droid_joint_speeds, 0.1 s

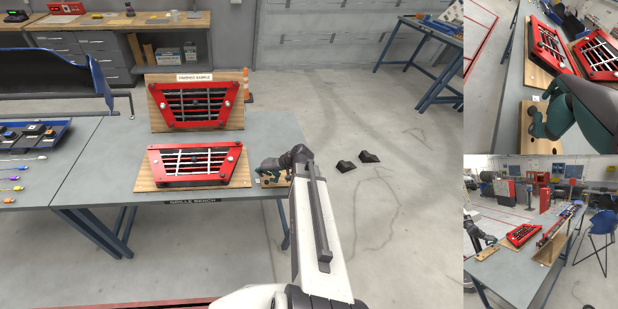R joints 14 80 47 38 -73 -84, 594 -25 31, 0 0 -100, 50 87 0, 14, tips 17 25 104, 17 71 105, 6 36 87, -9 32 78, -18 32 70. Torso joints 695. Base. Head -3 47. Camera 33 166 803, 68 -4 -73, -5 -100 0

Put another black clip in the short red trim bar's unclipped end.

[0.00, -0.02, 0.003, 0.00, 0.01, -0.02, 0.85, 0.000, 0.000, 0.000, 0.000, 0.000, 0.000, 0.000, 0.000, 0.000, 0.000, 0.000, 0.000, 0.000, 0.000, 0.000, 0.000, 0.000, 0.000, 0.00, 0.00, 0.00]
